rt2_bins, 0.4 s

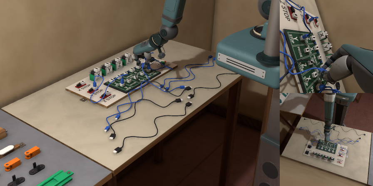R 609 100 87, 25 -25 -94, 83 55 7, 1, tips 14 34 125, 16 56 126, 7 45 63. Base. Camera -654 1175 867, 67 -56 -49, -64 -76 -1

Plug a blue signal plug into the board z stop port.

0 140 144 115 99 117 167 255 128 128 128 128 128 128 128 128 128 128 128 128
